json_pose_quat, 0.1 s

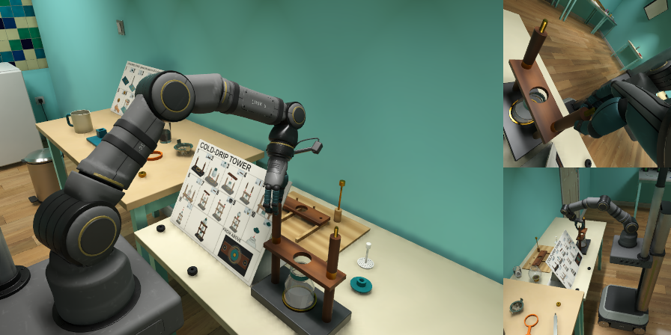R 463 -54 257, 0 -1 -100, -92 -39 0, 15, tips 12 25 104, 18 54 105, 4 51 105. Base. Camera -52 -550 708, 60 67 -44, 74 -67 -1
{"arm": {"position": [0.463, -0.054, 0.257], "rotation": [0.004, 0.834, -0.552, 0.004], "gripper": 0.015, "thumb": [0.012, 0.025, 0.104], "index": [0.018, 0.054, 0.105], "middle": [0.004, 0.051, 0.105]}, "base": [0.000, 0.000, 0.000]}

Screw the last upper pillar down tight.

{"arm": {"position": [0.464, -0.054, 0.257], "rotation": [0.003, 0.791, -0.612, 0.003], "gripper": 0.000, "thumb": [0.017, 0.034, 0.102], "index": [0.017, 0.048, 0.103], "middle": [0.004, 0.050, 0.105]}}
